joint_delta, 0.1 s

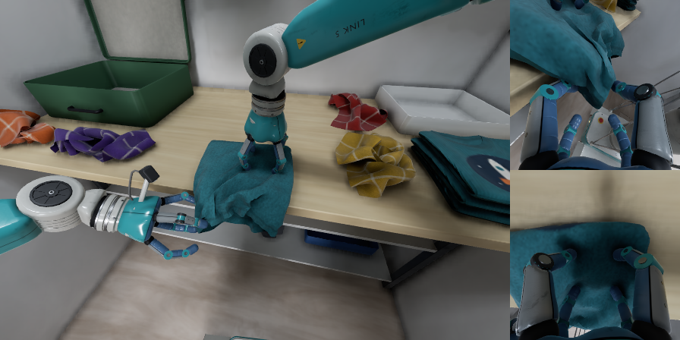R joints 83 8 -98 59 -91 60 28, 497 18 826, 10 4 -99, -76 -65 -10, 72, tips 0 -43 123, 42 0 123, 0 43 123, -42 0 123. L joints 3 37 -33 96 -85 46 -103, 344 141 764, 18 -86 -47, -30 -51 81, 64, tips 0 39 123, 39 0 123, 0 -39 123, -38 0 123. Torso joints 492. Base. Head 5 42. Camera 160 7 1092, 74 7 -67, 9 -100 0

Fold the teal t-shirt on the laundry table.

R500500500500500499500501t500500500i500500500m500500500r500500499 L500500500499500500499501t500500500i500500500m500500500r500500500 B500500500 E500499
